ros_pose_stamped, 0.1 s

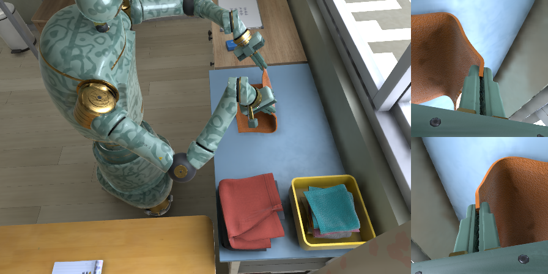R 667 -170 913, 60 21 -77, -79 -1 -62, 3. L 671 47 918, 58 -38 -72, 78 1 63, 3. Base. Camera 465 -781 1695, -3 55 -83, 100 -3 -6
right_pose: {position: {x: 0.6670, y: -0.1696, z: 0.9132}, orientation: {x: -0.693, y: 0.636, z: -0.161, w: 0.297}}
right_gripper: {position: 0.0027}
left_pose: {position: {x: 0.6708, y: 0.0474, z: 0.9175}, orientation: {x: 0.696, y: 0.612, z: 0.101, w: 0.362}}
left_gripper: {position: 0.0027}
base: {forward: 0.0000, left: 0.0000, turn_left: 0.000}

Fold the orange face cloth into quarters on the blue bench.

right_pose: {position: {x: 0.6525, y: -0.1694, z: 0.9011}, orientation: {x: -0.690, y: 0.632, z: -0.171, w: 0.309}}
right_gripper: {position: 0.0012}
left_pose: {position: {x: 0.6550, y: 0.0477, z: 0.9059}, orientation: {x: 0.695, y: 0.605, z: 0.112, w: 0.372}}
left_gripper: {position: 0.0007}
base: {forward: 0.0000, left: -0.0001, turn_left: 0.000}
